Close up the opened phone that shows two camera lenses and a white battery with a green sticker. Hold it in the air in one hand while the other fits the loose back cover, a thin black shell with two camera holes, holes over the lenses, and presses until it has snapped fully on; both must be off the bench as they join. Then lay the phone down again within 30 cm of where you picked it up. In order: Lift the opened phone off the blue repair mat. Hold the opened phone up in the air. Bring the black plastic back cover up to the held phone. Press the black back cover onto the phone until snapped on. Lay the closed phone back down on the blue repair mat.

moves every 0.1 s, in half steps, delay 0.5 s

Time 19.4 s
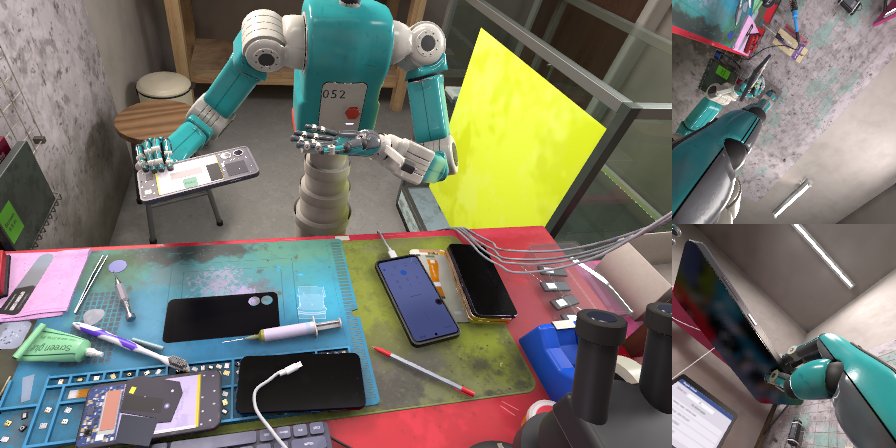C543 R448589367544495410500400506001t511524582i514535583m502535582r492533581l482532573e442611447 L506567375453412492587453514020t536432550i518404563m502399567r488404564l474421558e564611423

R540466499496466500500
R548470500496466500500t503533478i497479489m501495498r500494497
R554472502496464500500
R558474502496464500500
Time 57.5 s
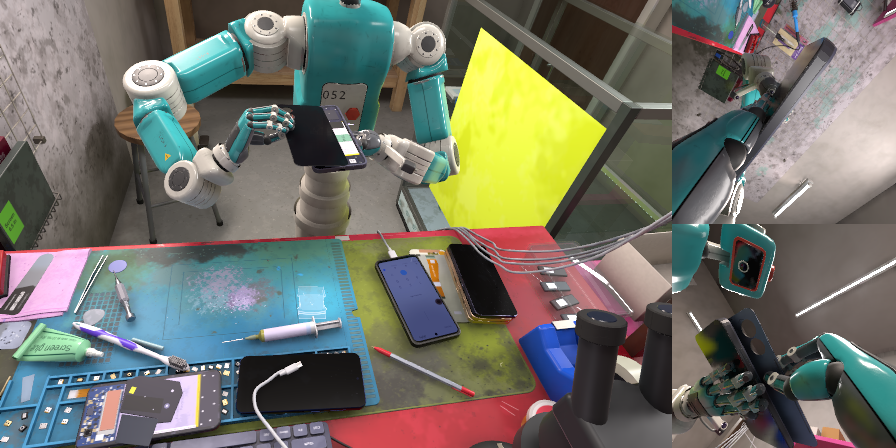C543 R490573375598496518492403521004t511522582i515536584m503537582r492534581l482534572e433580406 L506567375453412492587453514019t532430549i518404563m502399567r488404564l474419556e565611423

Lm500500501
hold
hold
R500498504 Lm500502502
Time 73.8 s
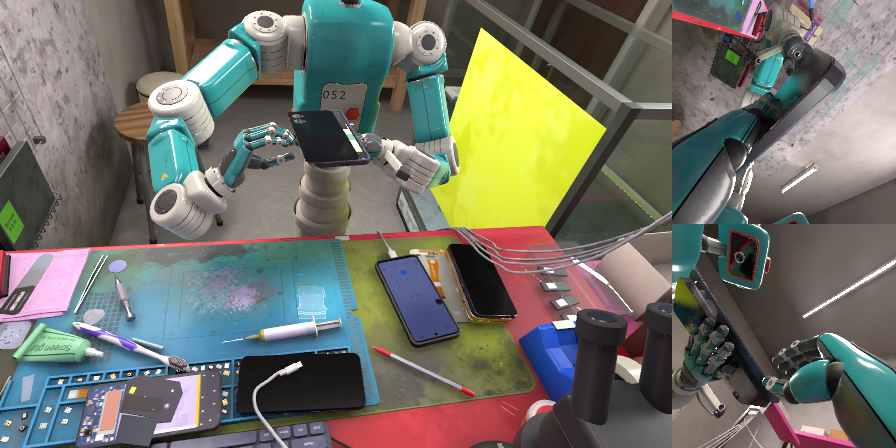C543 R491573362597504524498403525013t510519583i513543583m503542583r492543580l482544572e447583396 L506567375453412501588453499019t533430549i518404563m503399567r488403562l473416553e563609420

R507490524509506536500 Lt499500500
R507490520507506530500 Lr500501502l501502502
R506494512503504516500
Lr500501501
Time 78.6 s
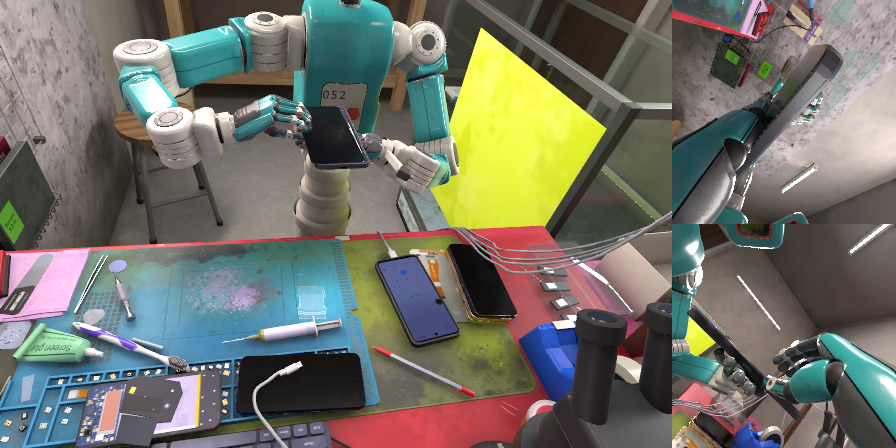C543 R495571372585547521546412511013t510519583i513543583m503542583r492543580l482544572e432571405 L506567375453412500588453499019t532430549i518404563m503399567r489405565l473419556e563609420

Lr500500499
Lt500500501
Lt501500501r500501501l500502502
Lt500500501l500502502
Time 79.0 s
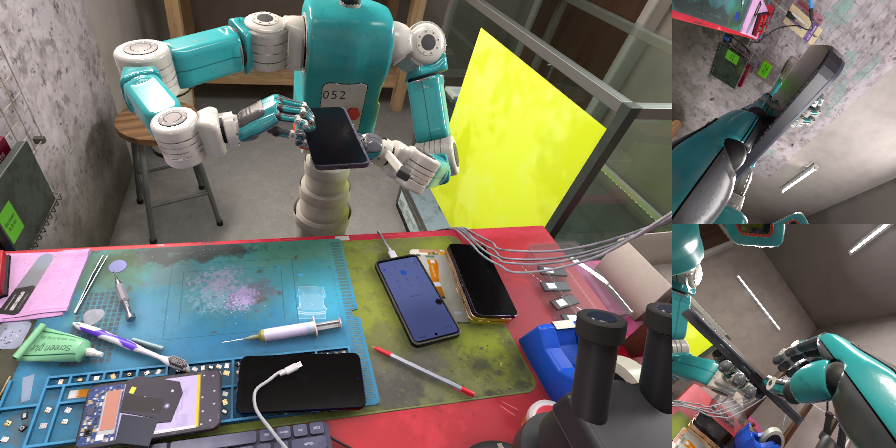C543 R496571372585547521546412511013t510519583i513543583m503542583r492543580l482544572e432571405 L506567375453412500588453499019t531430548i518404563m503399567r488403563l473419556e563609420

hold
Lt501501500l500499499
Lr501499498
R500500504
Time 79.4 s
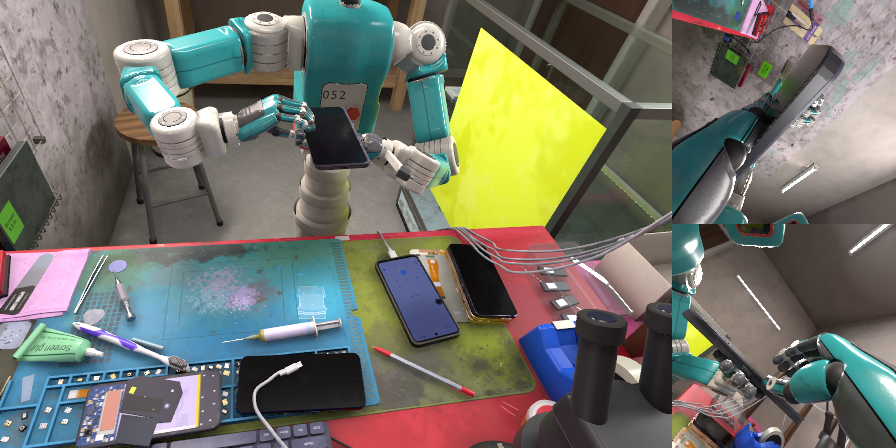C543 R496571372585547521546412511013t510519583i513543583m503542583r492543580l482544572e432571405 L506567375453412500588453499019t532430549i518404563m503399567r488404564l474419556e563609420

R498506504498504500500 Lr500499498
R496510504496506500500 Lr499499497
R504506506496506500500 Lr499499497
R512500506 Lr499499497
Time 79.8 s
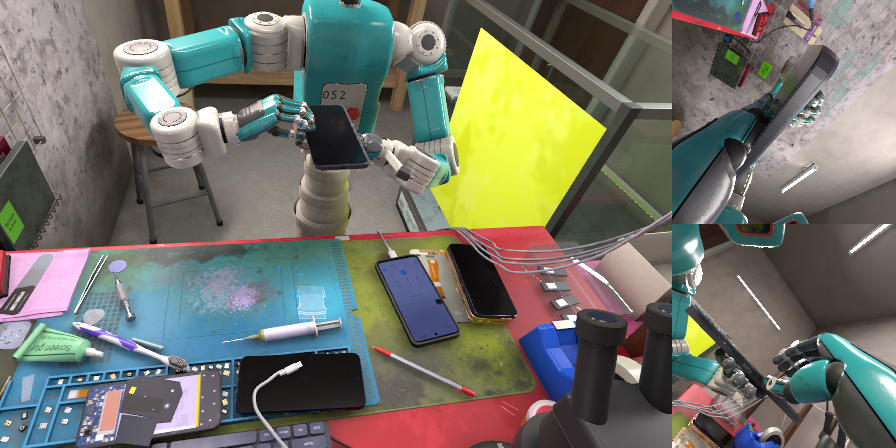C543 R496571372585547521546412511013t510519583i513543583m503542583r492543580l482544572e432571405 L506567375453412500588453499019t532430549i518404563m503399567r488405566l474419557e563609420

R512496504500500500500 Lr499499496
R506492504 Lr499498496
R504490504 Lt500499500l500500499
R504490504 Lr500500501
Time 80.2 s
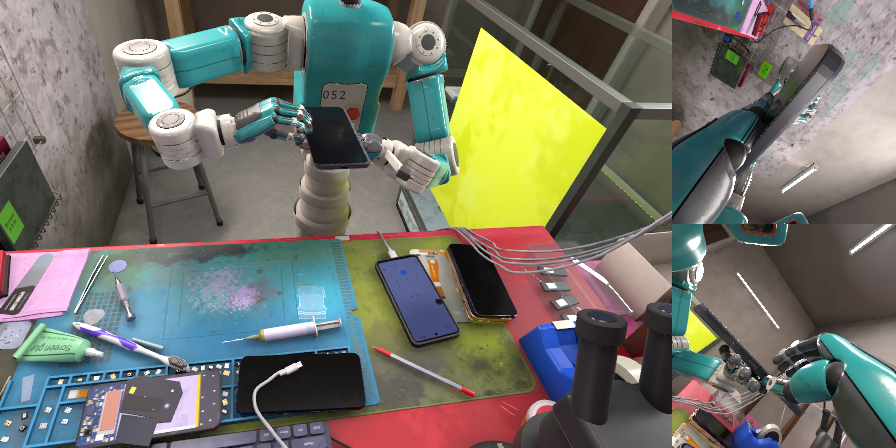C543 R495573372586548518546412511013t510519583i513543583m503542583r492543580l482544572e432571406 L506567375453412500588453499020t533431549i518404563m503399567r489405566l474419556e563609420

R504492504 Lt499499499r500500501l499500500
R500492504t501501499 Lt499500499r500501502
R492492502 Ll500502502
R486492500 Lt502501500l500501501
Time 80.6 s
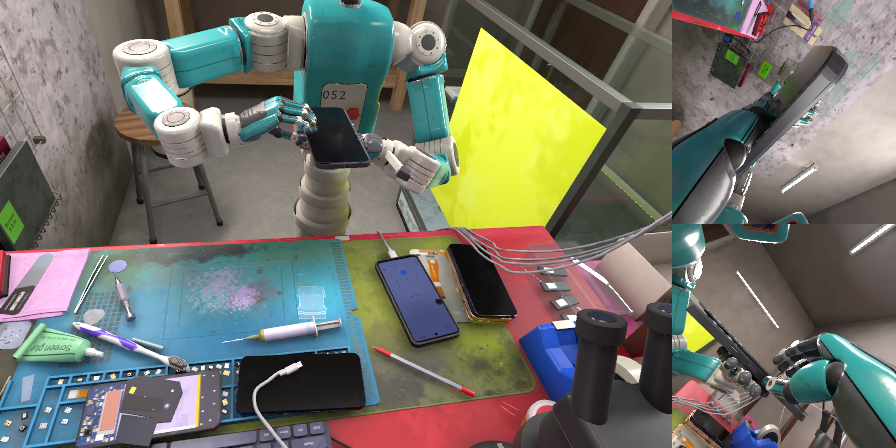C543 R497572372586547518546412511013t509519583i513543583m503542583r492543580l482544572e432571406 L506567375453412500588453499020t533431549i518404563m503399567r488404562l474418556e563609420

R490494502 Lt502501501l500501501
R496498502 Ll500501502
hold
Lt499500500
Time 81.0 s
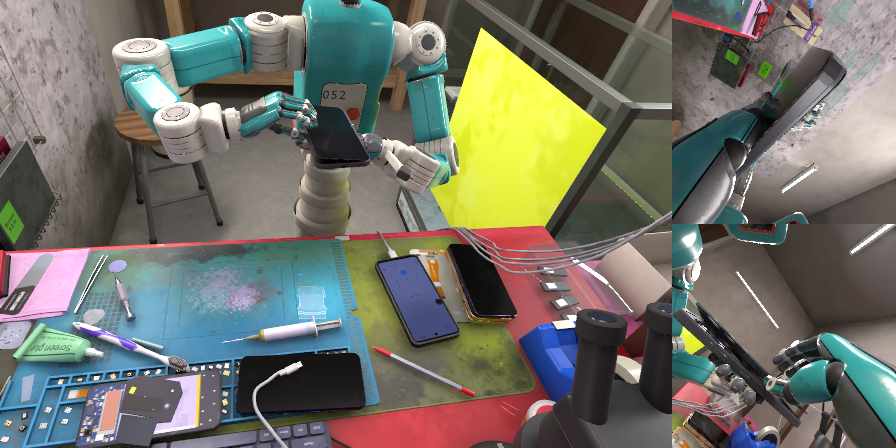C543 R496570372586547518546412511013t510520582i513543583m503542583r492543580l482544572e431571406 L506567375453412500588453499019t532430548i518404563m503399567r488404563l473418555e563609420

Ll500501501
Ll500501501
Lt501501500
hold
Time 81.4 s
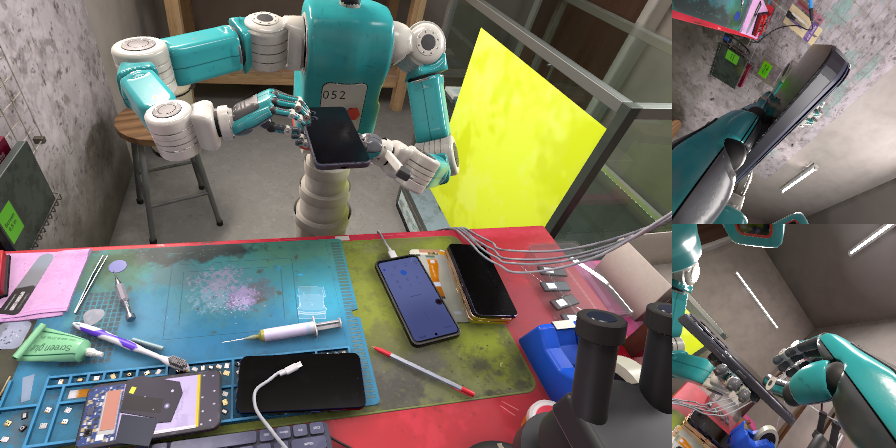C543 R494570372586547518546412511012t510520582i513543583m503542583r492543580l482544572e431570407 L506567375453412500588453499019t534431549i518404563m503399567r488404564l474418556e563609420

Lt502501501
Lt502501501l500499498
Lt500500501l500499498
Lt501500500
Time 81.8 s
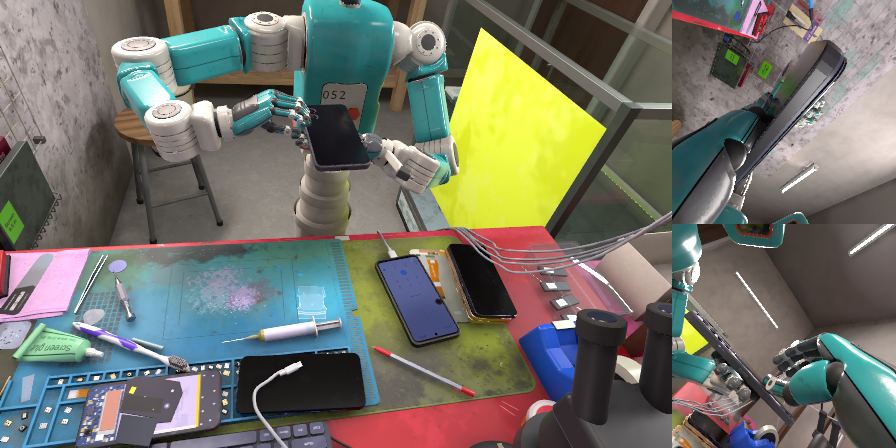C543 R494570372586547518546412511012t510520582i513543583m503542583r492543580l482544572e431570407 L506567375453412500588453499019t533431549i518404563m503399567r488404564l474420558e563609420

Ll499499498
Lt500500499l499499497
R500498504t500490501i500509500m500510500r500509500l500510500 Ll499499497
R492498502t500479500i500520499m500519500r500519500l499517499 Ll499498496
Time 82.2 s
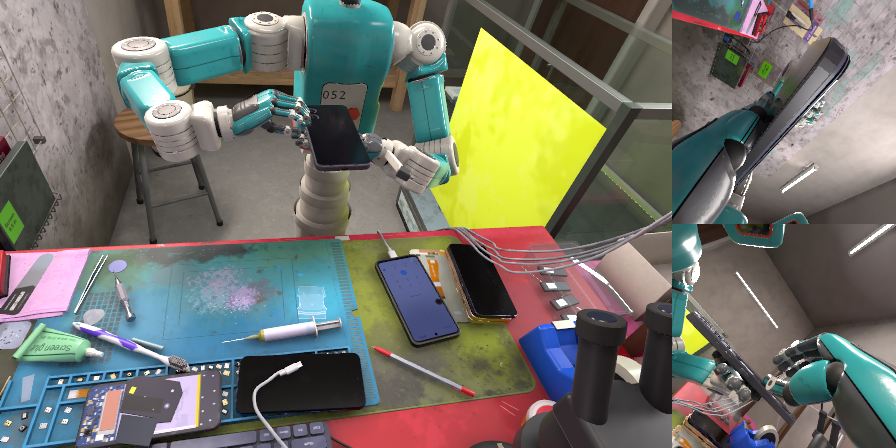C543 R494570372586547518546412511012t510520582i513543583m503542583r492543580l482544572e431570407 L506567375453412500588453499020t534431549i518404563m503399567r488404564l474420558e563609420

R490500502498500506500i500518500l499515499 Lt499499500l499498496
R496504506498500512500m500512499r500511499l500508498 Lt503501501l499498495
R506508510497500518500l501503499 Lt499500501l499498495
R512508512495500520500r500502500l501502499 Lt500500501l500498495
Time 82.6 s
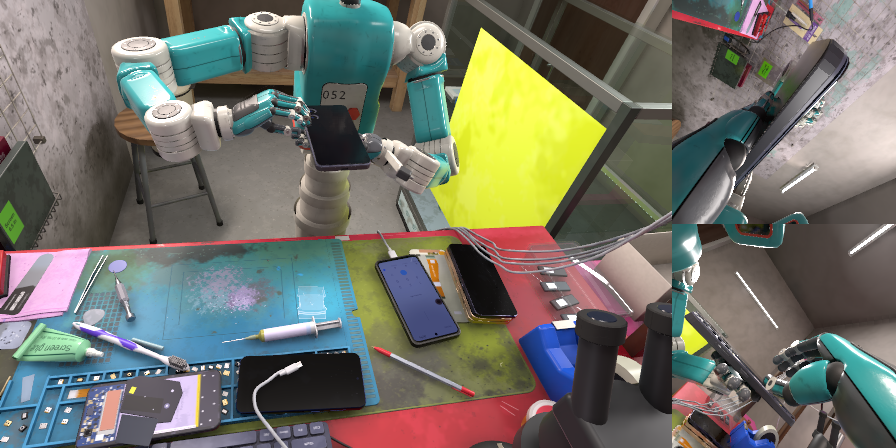C543 R494570372586547518546412511013t510520582i513543583m503542583r492543580l482544572e431570407 L506567375453412500588453499020t534431549i518404563m503399567r488404564l474420558e563609420

R514508512495500520500 Ll500498495
R516508513497500518500 Lt499500500l500498496
R518508511498502514500 Lt499500500l500501500
R518508511498502512500 Lr501501502l500501502
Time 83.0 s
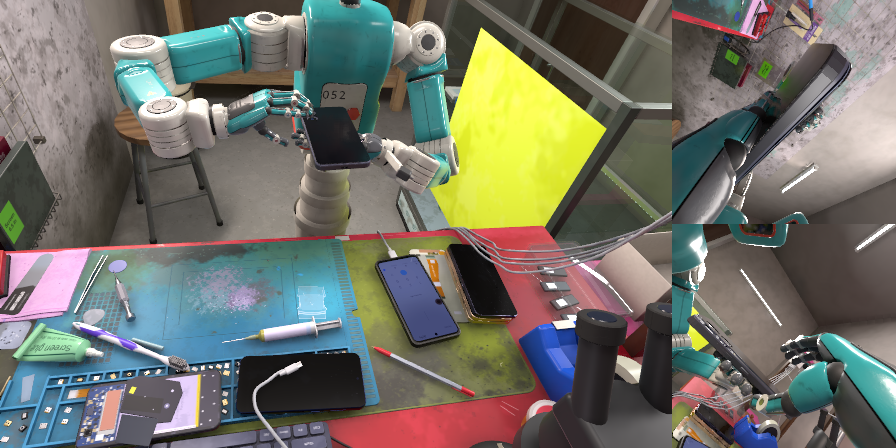C543 R493571372583552517551415512052t510500582i513563583m503562583r492562580l482561571e430570407 L506567375453412500588453499020t535431549i518404563m503399567r488404564l473418555e563609420

R518508511498500510500 Lt499499499
R520508509 Ll500501501
R520508509 Lr500501501
R520508507 Lt499500500l500501501
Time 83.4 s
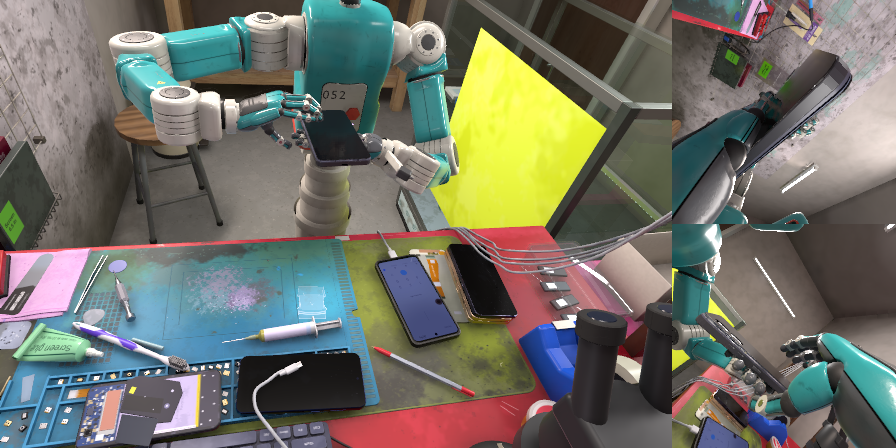C543 R495573374575564516562423514054t510499582i513563583m503563582r492563580l482562571e430568408 L506567375453412500588453499019t534431549i518404563m503399567r488403563l473416552e563609420

R518508507 Ll500501501
R512508504t499500501 Li500501501
R506508504 Lt500500501r500499499
R502510504
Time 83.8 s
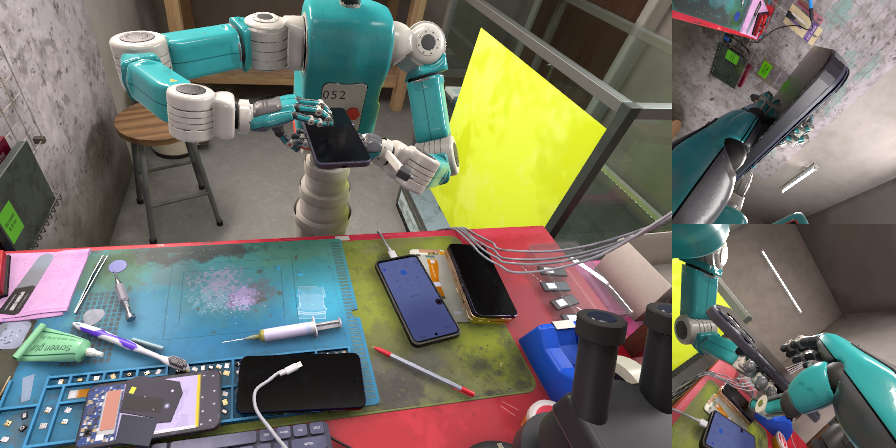C543 R499575375572568515566426515054t510499582i513563583m503563582r492563580l482562571e431568407 L506567375453412500588453499018t533430548i518404563m503399567r488404564l473418555e563609420

R502510502 Lr500499498
R502510502 Lt500501500r500499498
R502510502 Lr500500499
R502512504m500499501 Lt501501500i500499498
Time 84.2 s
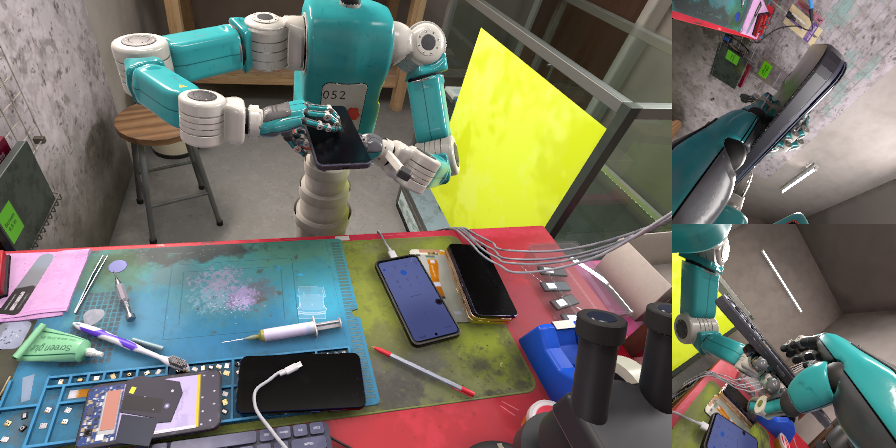C543 R501577376572568515566426515056t510498582i513563583m503563582r492563580l482562571e432569406 L507567375452412500588452500018t532430548i518406565m503399567r488405565l474419556e563609420

R502512504i501498500 Li500499498
R502514504m500496501 Li500500499l500501501
R502514502i501495501m500494501r500496500 Lt501500500i500499498
Ri500494501
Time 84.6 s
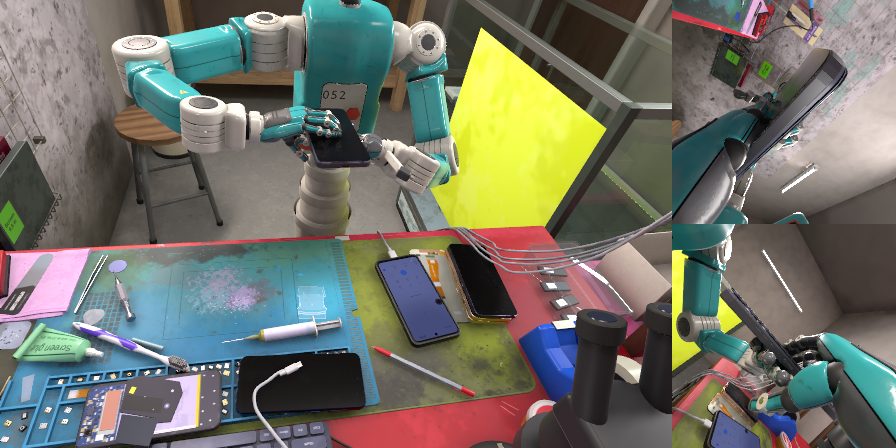C543 R502579376572568515566426515056t510499583i513564583m503565582r492564580l482563571e432570406 L506567375453412500588453499018t532430549i517406565m503399567r488404565l473419555e563609420

Ri500492501m499491501r500493501 Lt499500500r499500499
Ri500491501m499490501 Li500499498r499501500
Ri500490502m499489501r500492502 Li500499497r499500499
Rm500488501r500491501 Lt501500500i500499497r500501499
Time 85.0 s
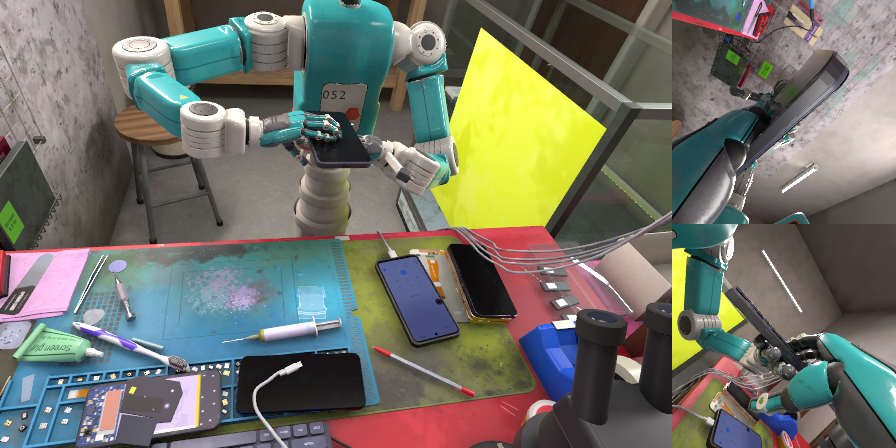C543 R501581376573567515565426515060t510499583i514568582m503569582r492568579l482563571e432570406 L507568375453412500588453499018t532431549i517407566m503399567r489404564l474418555e563609420

Ri500490502m500487501r500491501 Lt501500500i500499497r499500498
R504506504i500489501r500491501 Li500499497r499500498l500503504
R504502504500500504500i500489501m500487500r500491501 Li500499496r499500497
R502498504i500489501m500486500r500491501 Li501498496r499500498l500503504
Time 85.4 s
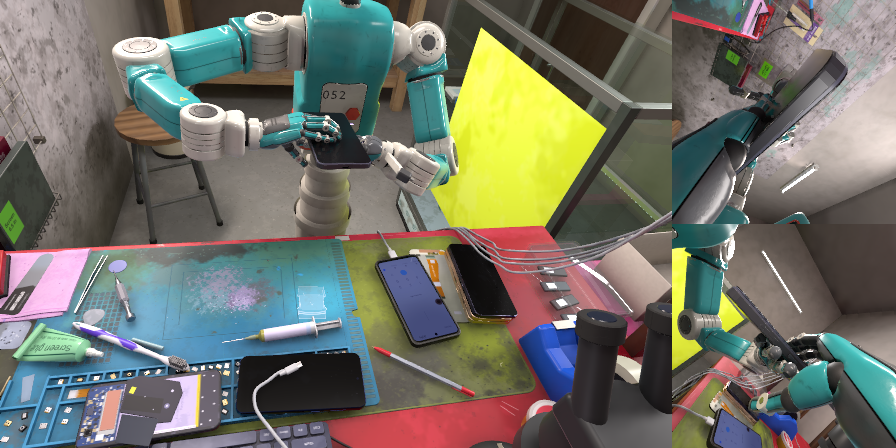C543 R501581376573567515565426515059t509499583i514567582m502568582r492567579l482563571e432571406 L507568375453412501588453500018t531430549i517406565m503399567r488404564l474418554e563609420

R502496504500500506500 Li500499498r499499497l501504505
R502494504i500491501m500488500 Li500500501r500499500
R502492504 Ll500505506
R502492502500500504500 Li500502502r501501503
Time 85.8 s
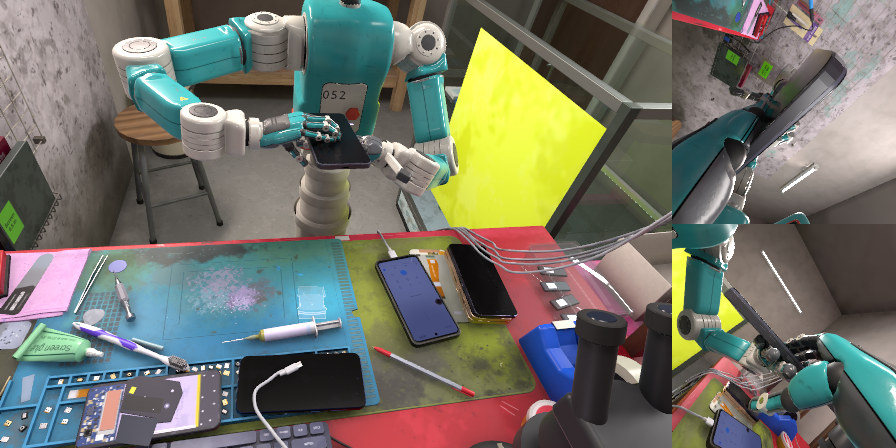C543 R501581376573567515565426515056t509499583i514564582m503565582r492564580l482563571e432570406 L507568375453412501588453500018t531430549i518405563m503399567r488403562l473417554e563609420

R492484500i500495500r500498500 Li500501501r501503503
R480476499t500500499m500493499 Ll500505505
R482480501i500498500m500496499r500504500 Lr500501501l500505505
R494490502i500504500m500504500r500505500
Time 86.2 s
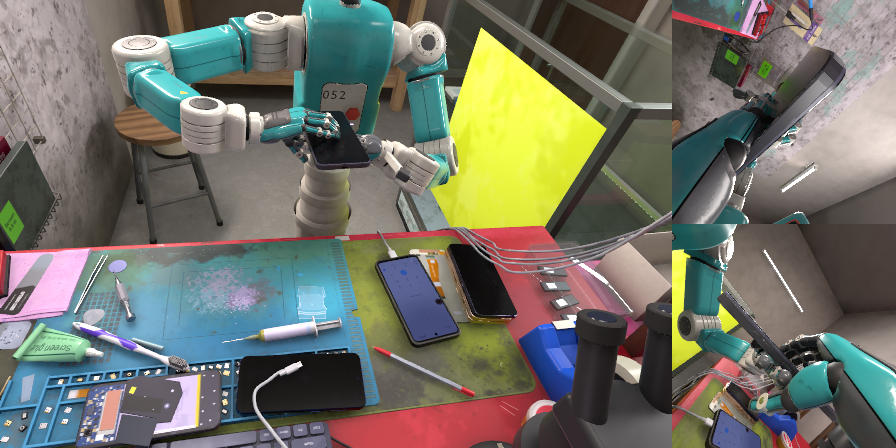C543 R501579376572568515566427515052t509499583i514561583m502562583r492560581l482563571e432570406 L506568375453412501588453500018t531430549i518404562m503399567r488402560l474417554e563609420

Ri500507500m500508501r500505500 Ll501502501
R502498502m500508500 Ll501500500
Rm500505500
hold
